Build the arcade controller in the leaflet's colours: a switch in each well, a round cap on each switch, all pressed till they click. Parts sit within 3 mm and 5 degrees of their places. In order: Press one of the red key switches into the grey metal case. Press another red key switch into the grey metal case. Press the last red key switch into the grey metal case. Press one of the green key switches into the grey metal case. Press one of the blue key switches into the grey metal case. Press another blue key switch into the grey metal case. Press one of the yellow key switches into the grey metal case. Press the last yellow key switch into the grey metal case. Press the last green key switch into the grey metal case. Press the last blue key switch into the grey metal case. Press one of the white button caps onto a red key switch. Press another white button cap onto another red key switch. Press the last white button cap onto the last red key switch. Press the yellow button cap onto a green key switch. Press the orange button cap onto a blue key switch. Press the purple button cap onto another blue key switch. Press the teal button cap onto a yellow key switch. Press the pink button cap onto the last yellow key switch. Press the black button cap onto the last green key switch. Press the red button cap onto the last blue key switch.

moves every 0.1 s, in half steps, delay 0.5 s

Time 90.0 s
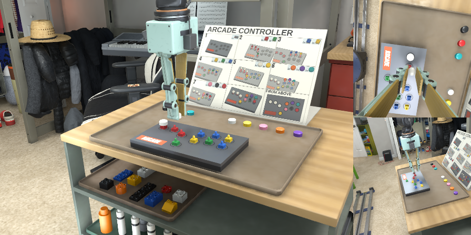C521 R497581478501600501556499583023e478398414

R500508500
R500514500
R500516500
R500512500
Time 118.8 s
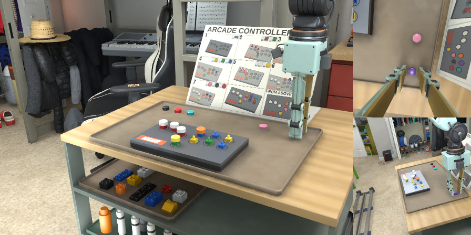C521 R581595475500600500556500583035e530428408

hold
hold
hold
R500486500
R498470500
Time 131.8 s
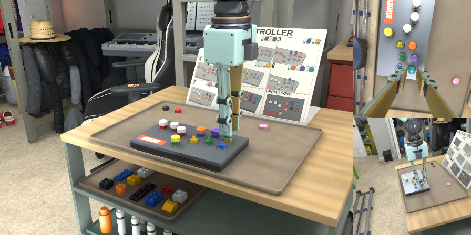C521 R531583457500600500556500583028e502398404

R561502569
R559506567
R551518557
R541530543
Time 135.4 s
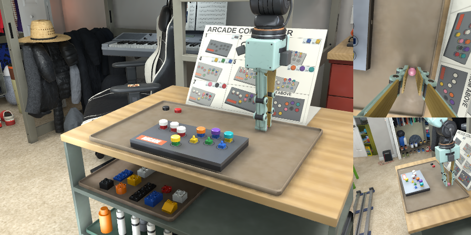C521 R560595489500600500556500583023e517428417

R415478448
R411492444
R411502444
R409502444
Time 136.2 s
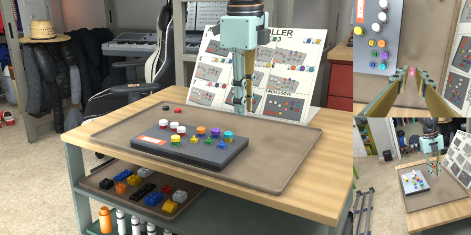C521 R540579477502600502556498583023e504404408

R451510471
R466512479
R482514490
R494510496
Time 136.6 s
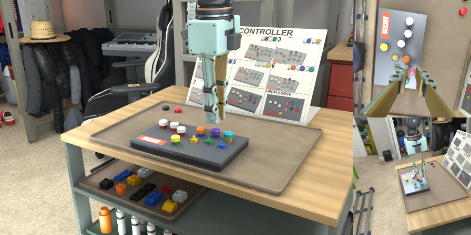C521 R520579465502600502556498583023e493395406

R498506500
R500502500
hold
hold
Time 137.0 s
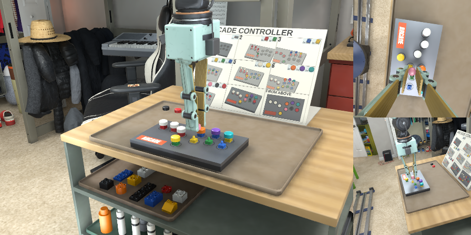C521 R509581458501600501556499583023e487392406

R500506500
R500512500
R500514500
R500512500
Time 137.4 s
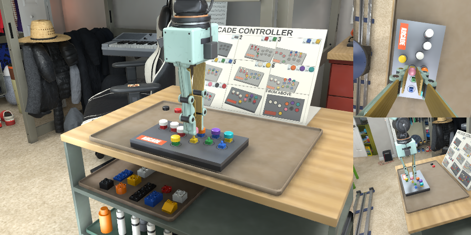C521 R508582457500600500556500583023e488393407

R500512500
R500512500
R500512500
R500512500
R500512500
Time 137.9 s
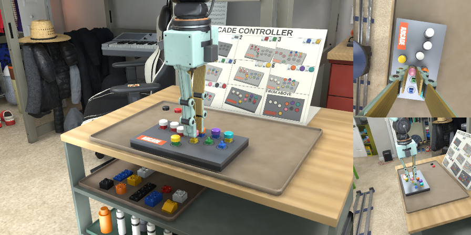C521 R508584457500600500556500583023e488394408

hold
hold
R500506500
R500500500500500500510
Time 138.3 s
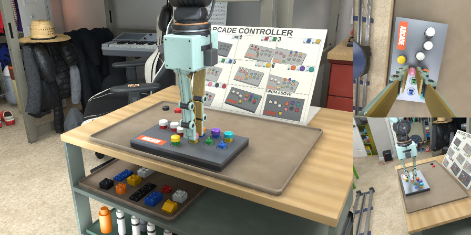C521 R508586457500600500556500583023e488396409

R500500500500500500505
hold
hold
R500496500
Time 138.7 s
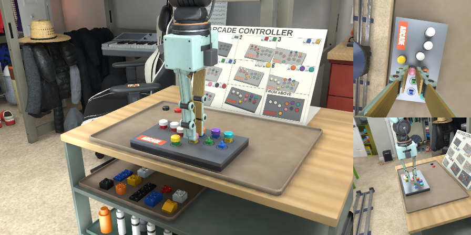C521 R508586457500600500555500583023e488396409

R500486500
R500476504500500500507
R493472528
R485474556
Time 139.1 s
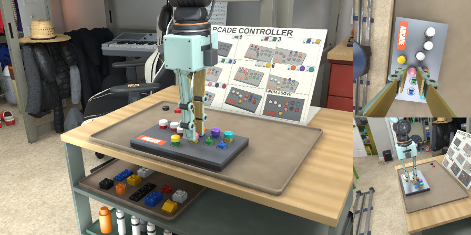C521 R508586457500600500555500583028e488396409

R476484578
R474494591
R474502597
R472502597
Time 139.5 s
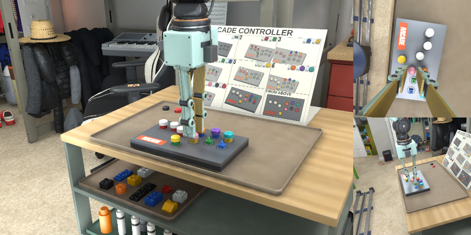C521 R508583458500600500555500583029e488394407

R472500597
R472502599
R474502597
R474500597
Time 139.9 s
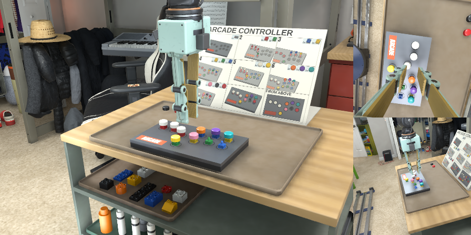C521 R504579473500600499556501583035e482397412

R474502597
R472502597
R472502597
R474504595
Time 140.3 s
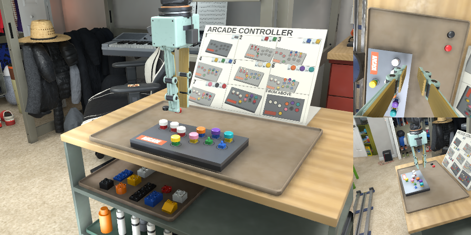C521 R498579495500600498556502583035e477407421

R478518584
R483530566
R489534540
R496532520
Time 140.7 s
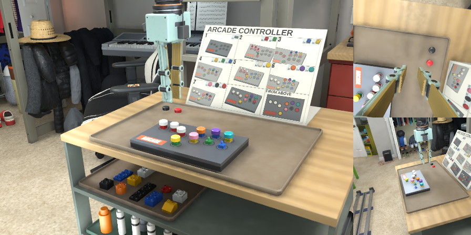C521 R492579516500600498555502583035e472419430

R500524508
R500516502
hold
R500502500
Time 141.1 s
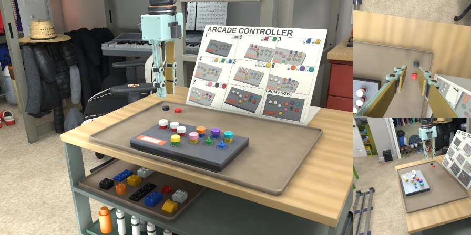C521 R488582534500600498555502583035e469435438

hold
hold
R500508500
R500518500
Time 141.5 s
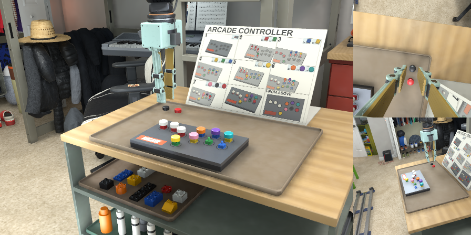C521 R487588537500600499555501583035e469440440

R500526502
R502526502
R502522502
R500516500
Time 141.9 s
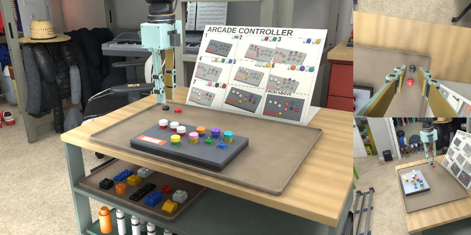C521 R487588537500600500555500583035e469439440

R500510500
hold
R500502500
R500500498500500500465
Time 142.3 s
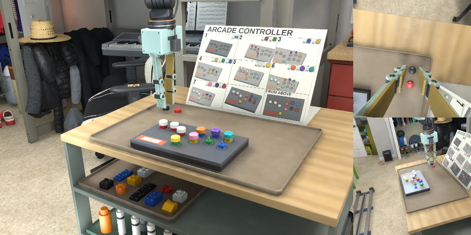C521 R487593537500600500555500583035e469443441

hold
R500500500
hold
hold
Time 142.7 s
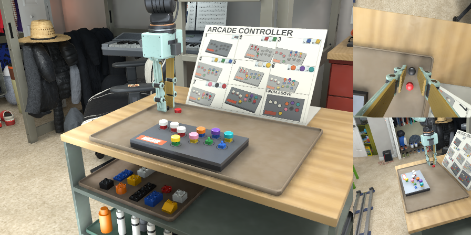C521 R487595537500600500555500583035e469444441

hold
hold
hold
R500486500
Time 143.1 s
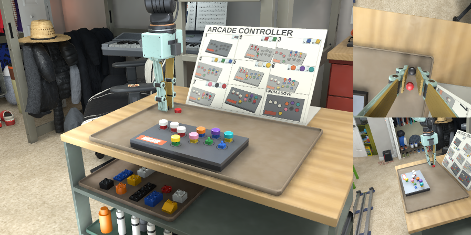C521 R487595537500600500555500583023e469444441

R500470498
R504446488
R511434474
R521438444
R532458417
R538482401
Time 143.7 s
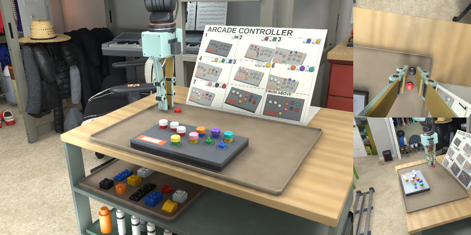C521 R487593537500600500555500583023e469443441

R538494399
R540500399
R540500397
R540500397
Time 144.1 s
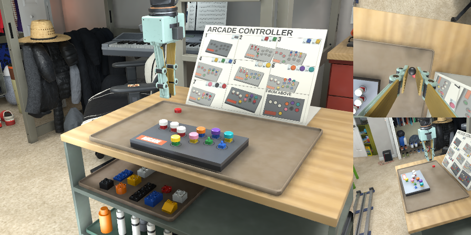C521 R490581528501600501555498583023e470429435

R540500397
R540500395
R540500397
R540502399
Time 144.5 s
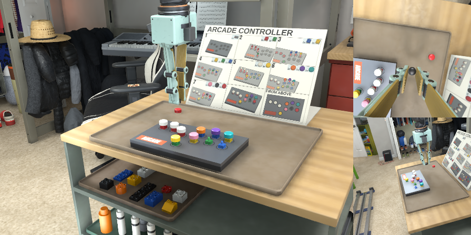C521 R499579506500600502555498583023e476412425

R538500399
R536502411
R530504423
R521510444
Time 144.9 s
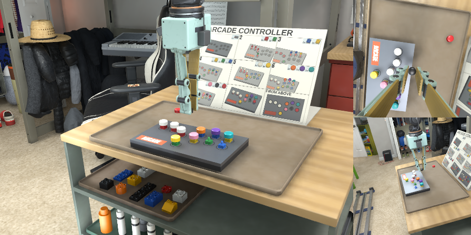C521 R507579483500600502555498583023e483401415

R515512462
R508512480
R504510492
hold
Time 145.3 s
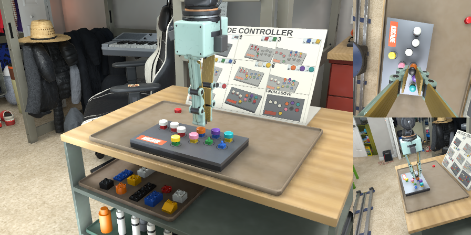C521 R515580462500600502555499583023e490394406

R500502500
hold
hold
R500506500
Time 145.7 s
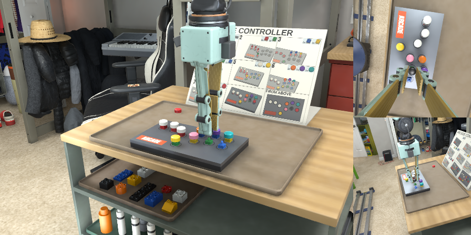C521 R517582454500600500555500583023e494393404

R500512500
R500514502
R500512500
R500512500
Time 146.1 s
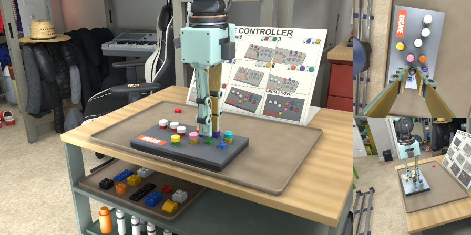C521 R517582454500600500555500583023e494393404

R500512500
R500512500
R500512500
R500514500
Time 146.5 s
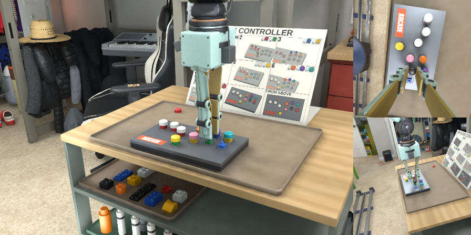C521 R517585454500600500555500583023e495395405

hold
hold
R500506500
R500502500500500500510
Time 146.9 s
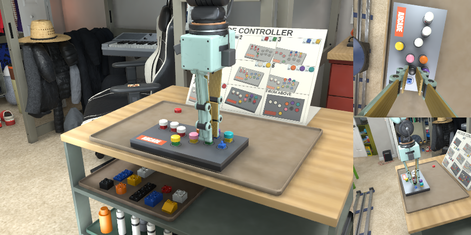C521 R517586454500600500555500583023e495396406

R500500500500500500505
hold
hold
R500496500
R500486502
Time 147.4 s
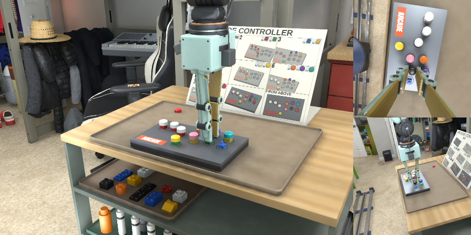C521 R517586454500600500555500583023e495396406

R498474506500500500507
R489470532
R483476562
R474488587
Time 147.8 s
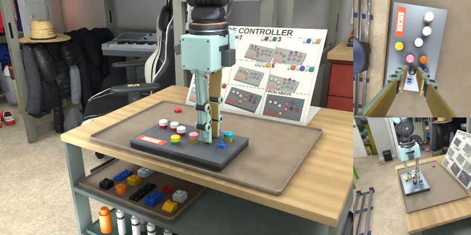C521 R517586454500600500555500583028e495396406

R472496599
R470500605
R472500607
R470502607
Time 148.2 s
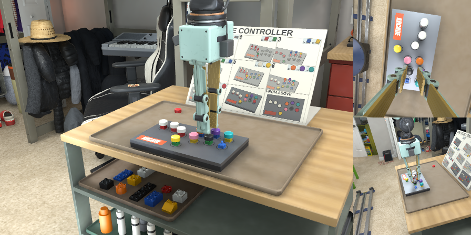C521 R516581459500600500556500583035e493393405

R470502607
R470502605
R472502605
R470504607
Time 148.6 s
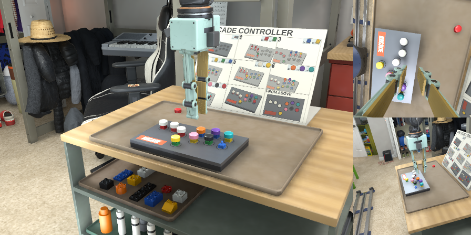C521 R510579481500600498555501583035e487400413

R472504603
R474514591
R480526574
R487534548
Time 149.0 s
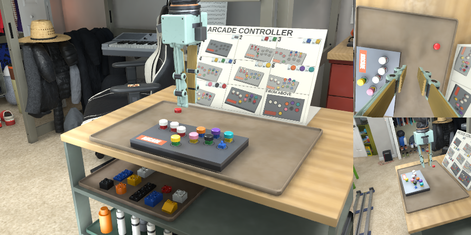C521 R504579504500600498555502583035e481412423

R493536524
R500526508
R502516502
hold
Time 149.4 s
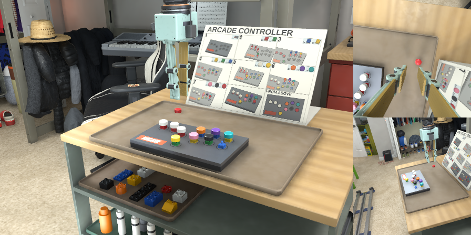C521 R498581525500600497556502583035e476426433

R500502500
hold
hold
R500508500
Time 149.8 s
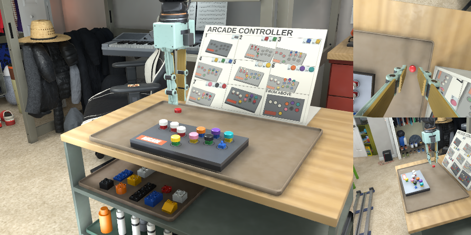C521 R497587530500600499555501583035e475435437

R500518500
R500526500
R500526500
R502520500
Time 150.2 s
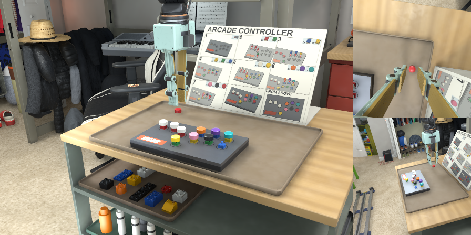C521 R497588530500600500555500583035e475435437

R500516500
R500510500
R500506500
hold
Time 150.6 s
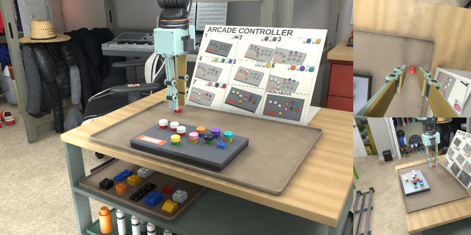C521 R497592530500600500555500583035e475437438

R500500500500500500465
hold
hold
hold
